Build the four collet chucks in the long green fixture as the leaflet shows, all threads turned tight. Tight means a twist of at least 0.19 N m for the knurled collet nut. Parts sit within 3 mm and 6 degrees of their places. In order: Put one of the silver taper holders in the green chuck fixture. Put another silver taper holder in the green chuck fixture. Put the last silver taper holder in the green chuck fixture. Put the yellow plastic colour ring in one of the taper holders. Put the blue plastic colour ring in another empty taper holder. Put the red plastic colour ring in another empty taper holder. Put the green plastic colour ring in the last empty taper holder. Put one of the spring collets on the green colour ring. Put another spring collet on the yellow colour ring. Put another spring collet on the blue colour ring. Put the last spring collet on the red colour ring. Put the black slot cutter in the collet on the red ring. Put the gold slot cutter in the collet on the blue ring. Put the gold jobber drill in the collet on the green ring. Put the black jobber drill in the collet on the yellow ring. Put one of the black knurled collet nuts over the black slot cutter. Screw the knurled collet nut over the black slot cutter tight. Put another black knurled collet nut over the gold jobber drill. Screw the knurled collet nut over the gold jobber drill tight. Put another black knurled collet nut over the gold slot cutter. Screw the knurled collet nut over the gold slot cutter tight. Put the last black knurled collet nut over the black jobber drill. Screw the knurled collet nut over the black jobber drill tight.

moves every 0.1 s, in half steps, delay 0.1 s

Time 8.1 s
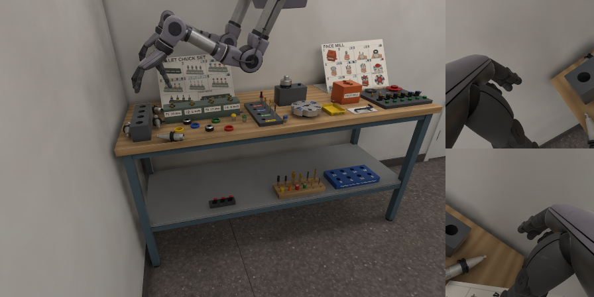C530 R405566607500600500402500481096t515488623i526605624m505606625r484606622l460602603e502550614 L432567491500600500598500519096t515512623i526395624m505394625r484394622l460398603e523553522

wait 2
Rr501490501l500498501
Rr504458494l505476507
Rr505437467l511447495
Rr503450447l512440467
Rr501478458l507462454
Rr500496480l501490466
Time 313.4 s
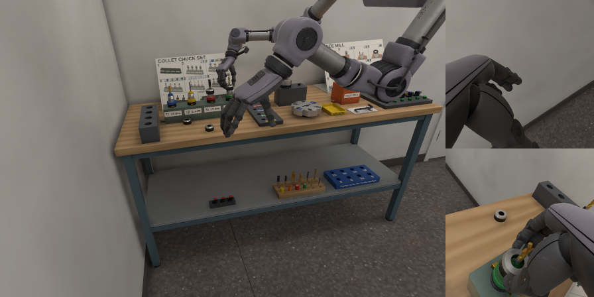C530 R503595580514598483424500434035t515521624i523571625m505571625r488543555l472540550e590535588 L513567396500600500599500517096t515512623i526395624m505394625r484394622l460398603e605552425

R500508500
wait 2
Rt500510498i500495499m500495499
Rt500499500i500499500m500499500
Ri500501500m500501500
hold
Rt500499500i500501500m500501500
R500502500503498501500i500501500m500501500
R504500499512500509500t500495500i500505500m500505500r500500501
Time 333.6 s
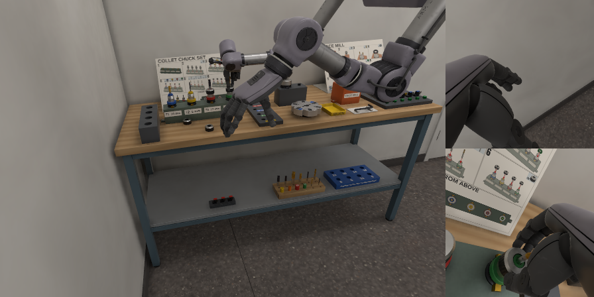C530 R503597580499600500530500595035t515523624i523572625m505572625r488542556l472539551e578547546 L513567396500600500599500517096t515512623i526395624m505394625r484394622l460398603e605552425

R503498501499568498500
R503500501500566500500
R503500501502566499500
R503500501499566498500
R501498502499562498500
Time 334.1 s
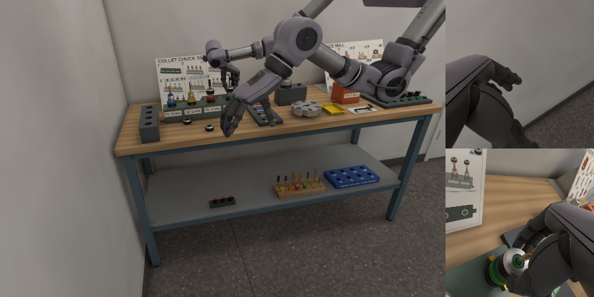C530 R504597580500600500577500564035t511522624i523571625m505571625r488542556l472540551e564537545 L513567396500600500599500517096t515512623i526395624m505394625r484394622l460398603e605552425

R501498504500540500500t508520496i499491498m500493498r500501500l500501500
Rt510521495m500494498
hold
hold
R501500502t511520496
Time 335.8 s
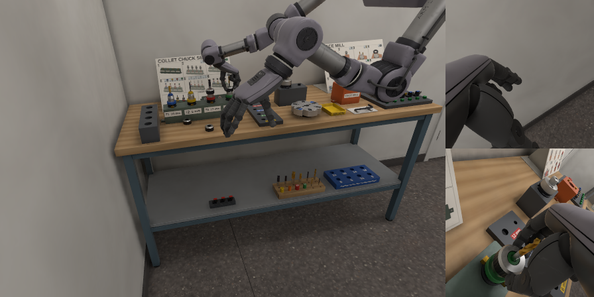C530 R504597579501600499590500544033t513522624i523573625m505567624r488543556l472540551e556527545 L513567396500600500599500517096t515512623i526395624m505394625r484394622l460398603e605552425

Rt501500500i500501500m500501500
R498498505t502500500i500501500m500501500
R497488503t502499500i500503500m500503500
R499476503t502495500i501506500m500509500r500499502l500499502
R501468502t502491500i501509500m500513501r500499505l500499504
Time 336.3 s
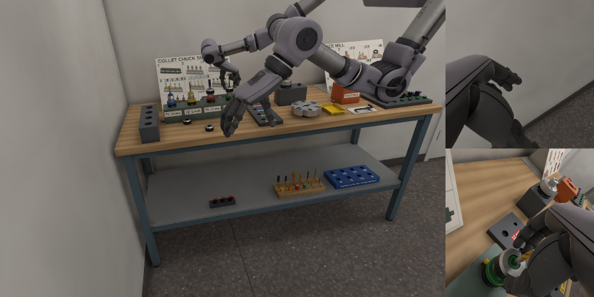C530 R504595580500600500590500544039t514519624i523576625m505571624r488543556l472540551e556528546 L513567396500600500599500517096t515512623i526395624m505394625r484394622l460398603e605552425

R498474501t501491500i501509500m500512501r500499505l500499504
R497486499i500504500r500499505l500499505
R497496499i500501500r500499505l500499504
Rr500499504l500499504
Rr500499503l500499502
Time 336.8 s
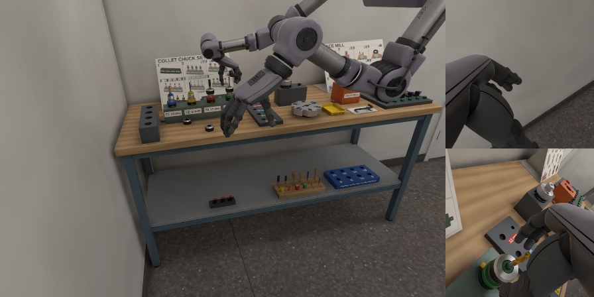C530 R504591580500600500590500544060t515509624i524584625m505584625r489541564l473538558e558530547 L513567396500600500599500517096t515512623i526395624m505394625r484394622l460398603e605552425

hold
hold
hold
R499500498
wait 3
R502504499500484500500t500502500
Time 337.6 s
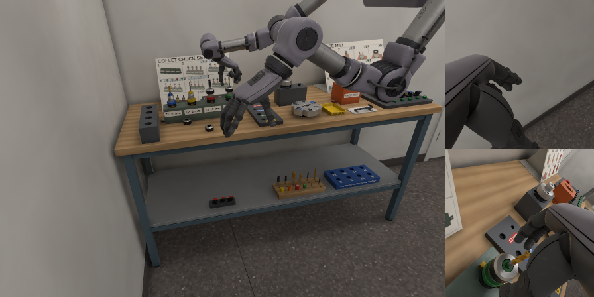C530 R503591580500600500590500544060t515509624i524584625m505584625r489540566l473538559e557529547 L513567396500600500599500517096t515512623i526395624m505394625r484394622l460398603e605552425

R500506500500470500500t500507500i500497500m500497500
R502510499500464500500t500502500i500499500m500499500
R498508501502464499500t500504500i500498500m500498500
R498508501502464499500t500498500m500500501
R500508500500466500500m500500501
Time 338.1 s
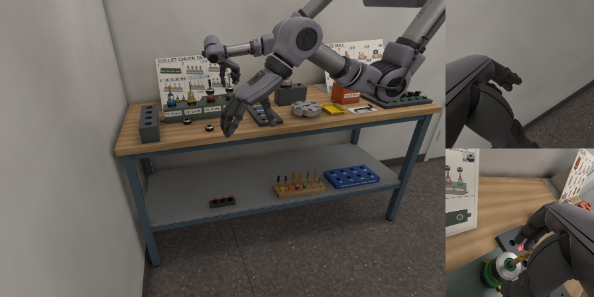C530 R503592580501600500573499568054t515514624i524582625m505582625r489540566l473538559e563535545 L513567396500600500599500517096t515512623i526395624m505394625r484394622l460398603e605552425

R500510500500464500500m500501500
R501510502501464502500m500500499
R498508501501464502500
R498508501500466500500
R498508501500466500500
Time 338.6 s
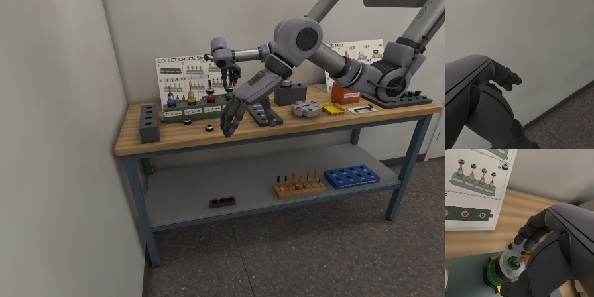C530 R503595580500600500546499589056t515512624i524582625m505582625r489540566l473538559e571543545 L513567396500600500599500517096t515512623i526395624m505394625r484394622l460398603e605552425

R501508502500464500500
R501510502500464500500
R500508500501466502500
R500504500501480502500
hold
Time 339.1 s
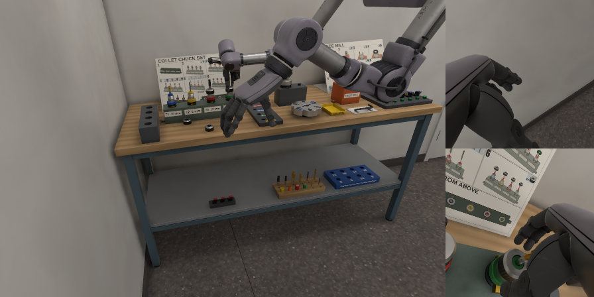C530 R503597580500600501515499599056t515512624i524582625m505582625r489540566l473538559e581549546 L513567396500600500599500517096t515512623i526395624m505394625r484394622l460398603e605552425

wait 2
Rt500502500i500498500m500499500
Rt500505500i500495500m500495500
Rt500509500i499492500m500492500
Rt500511500i499490500m500490500
Rt500511500i499489500m500489500
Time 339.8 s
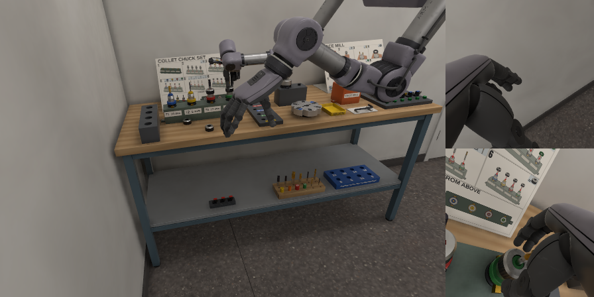C530 R503597580500600501515499599043t515518624i523575626m505576625r489540566l473538559e581549547 L513567396500600500599500517096t515512623i526395624m505394625r484394622l460398603e605552425

R500500500500502500500t500499500i499494500m500490500
Rt500503499i500498499m500500499
R499502498497502499500t501512497i500495498m500498498r500500498l500500498
R499502498497514499500t502521495i499493498m500495497r500500497
R498500501498526501500t502520496i499490498m500492498l500500497
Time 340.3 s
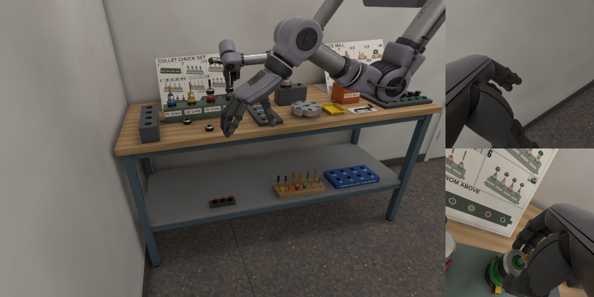C530 R503597580500600500518500598036t515521624i523571625m505572625r489540565l473538558e579548546 L513567396500600500599500517096t515512623i526395624m505394625r484394622l460398603e605552425

R498500501500530500500t503520496i499489498m500490498r500500497
R501500502500532500500m500490497r500500497l500500498
R502500499500534500500t506520496l500500498
R502500499499532498500t509520496r500501497l500500498
R500500500500492500500
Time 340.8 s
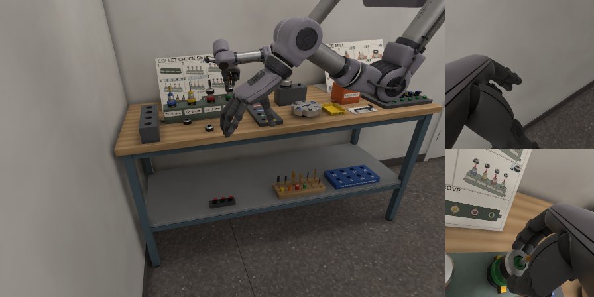C530 R503597581500600500543500590035t510521624i523570625m505572625r489540560l473538555e573544545 L513567396500600500599500517096t515512623i526395624m505394625r484394622l460398603e605552425

Rt511520495r500501497l500501498
hold
hold
Rt507520495r500501499l500501498
R500500500500500500500
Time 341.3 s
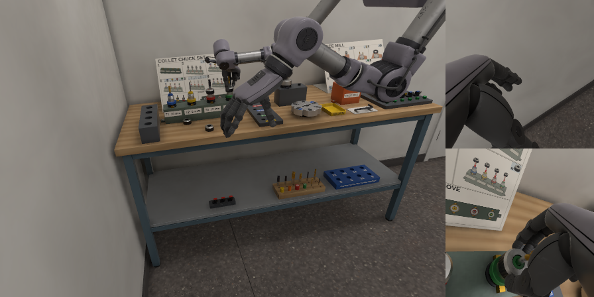C530 R503597580500600500539501592035t513521624i523571626m505571625r488541557l473539552e574545546 L513567396500600500599500517096t515512623i526395624m505394625r484394622l460398603e605552425

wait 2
R498500501
Rt506516497i499491498m500493498l500501500
Rt502506499i500497499m500497499
R496500501t500499500i500501500m500501500l500499500
Rl500499500
R498500501500502500500t501500500i500501500m500501500
Rt501500500i500501500
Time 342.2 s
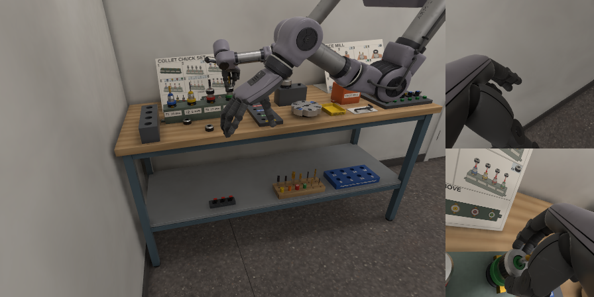C530 R503597581500600499539501592038t512519624i523572626m505573625r488542556l472539551e574545546 L513567396500600500599500517096t515512623i526395624m505394625r484394622l460398603e605552425

R500498500500500500500t501498500i500503500m500502500
R500492500500488500500t501494500i501507500m500506500r500499502l500500502
R500486500500476500500t501491500i501510500m500511500r500499505l500499504
R502472499500472500500t501492500i501509500r500499505l501498505
R502458499500472500500m500505500r500499506l500499505
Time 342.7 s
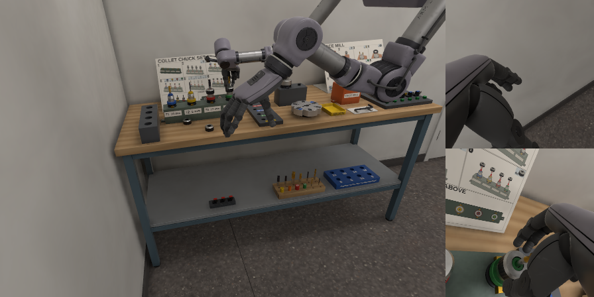C530 R503595580500600499528501596054t514512624i524581626m505582625r488541560l473538554e578547547 L513567396500600500599500517096t515512623i526395624m505394625r484394622l460398603e605552425

R501450502500474500500t501498500r500499505l500500504
R500450500500476500500l500500503
R500452500500476500500r500500502
R500454500500476500500r500500501l500500501
R500470500500484500500
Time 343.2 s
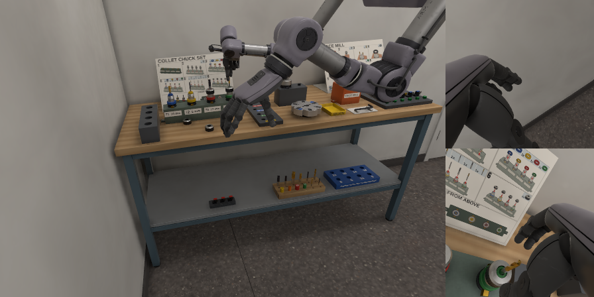C530 R503582580500600499506501600060t515509624i524584626m505585625r489540565l473537559e582549550 L513567396500600500599500517096t515512623i526395624m505394625r484394622l460398603e605552425

R500488500
hold
hold
R500478500t500499500i500501500m500501500
R500460500
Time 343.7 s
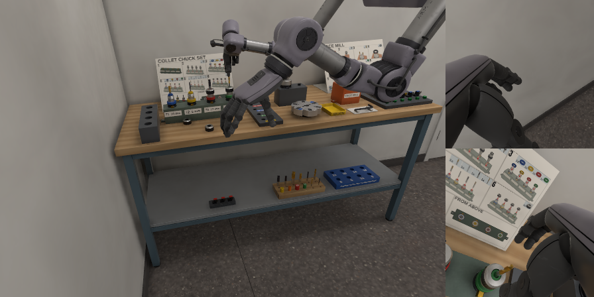C530 R503578580500600499499501600061t515509624i524584626m505585625r489540566l473538559e582549551 L513567396500600500599500517096t515512623i526395624m505394625r484394622l460398603e605552425

R498470501
hold
hold
hold
R500500500 B500500501
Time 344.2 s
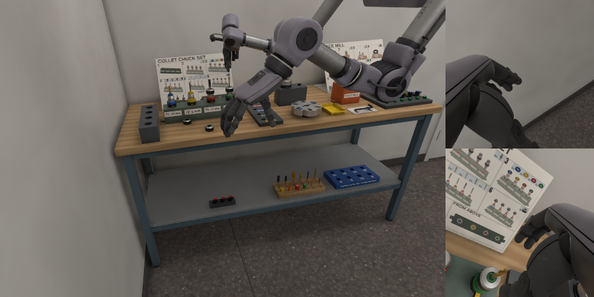C530 R503573580500600499499501600062t515508624i524585626m505585625r489540566l473538559e581548551 L513567396500600500599500517096t515512623i526395624m505394625r484394622l460398603e605552425

B501497507
B502493520
B503488534
B504483546
B505480556
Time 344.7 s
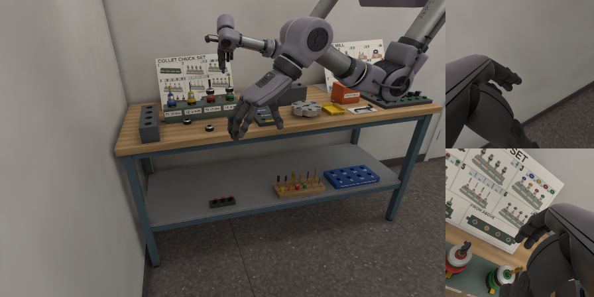C530 R494573573500600499492501600062t515508624i524585626m505585625r489540566l473538559e576548550 L519567390500600500597500524096t515512623i526395624m505394625r484394622l460398603e608552425

B506477565
B507475570
B508475572
B508475571
B507476568
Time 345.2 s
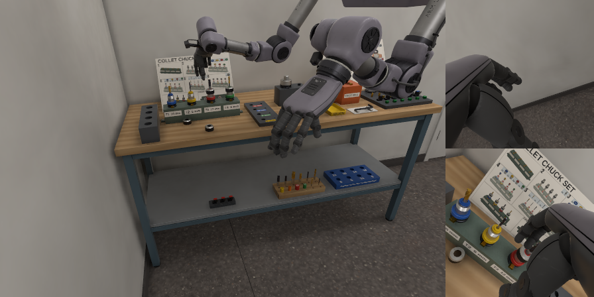C530 R469573544500600500467500594062t515508624i524585626m505585625r489540566l473538559e555548543 L540567374500600500588500548096t515512623i526395624m505394625r484394622l460398603e617552430

B506478561
B505481553
B504486541
B503491529
B501495514
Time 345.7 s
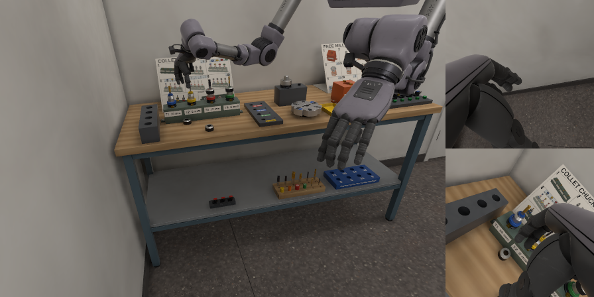C530 R455573517500600500448500586062t515508624i524585626m505585625r489540566l473538559e539548533 L559567365500600500576500565096t515512623i526395624m505394625r484394622l460398603e623552436

hold
hold
hold
hold
hold
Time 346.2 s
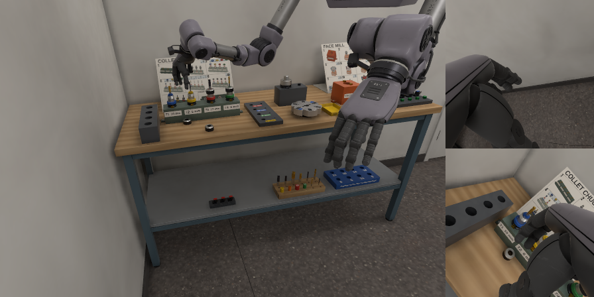C530 R455573516500600499447501585062t515508624i524585626m505585625r489540566l473538559e537548532 L560567364500600500575500566096t515512623i526395624m505394625r484394622l460398603e624552437

R526500518500498500500
R551502537500496500500
R572512553500494500500
R580528558500492500500
R569566550502492499500
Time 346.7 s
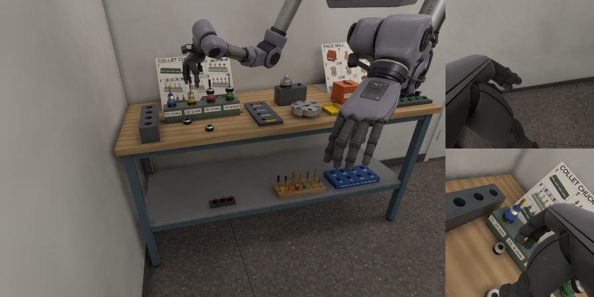C530 R467574524499600499444500583062t515508624i524585626m505585625r489540566l473538559e545553542 L560567364500600500575500566096t515512623i526395624m505394625r484394622l460398603e624552437

R549602536501492497500
R531622521499492498500
R517624513500490500500
R511608507501492502500
R505588502499494503500
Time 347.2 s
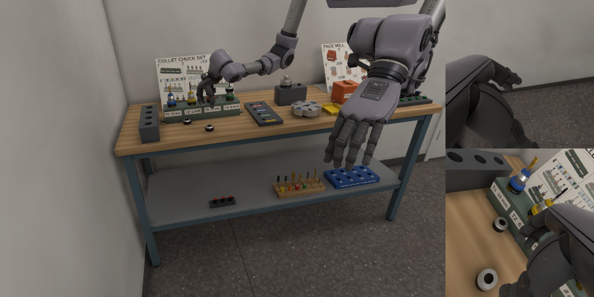C530 R477603532501600500437500578062t515508624i524585626m505585625r489540566l473538559e562558555 L560567364500600500575500566096t515512623i526395624m505394625r484394622l460398603e624552437

R502564499498496501500
R500546500500496500500
R498538501
R500534500
R500522500
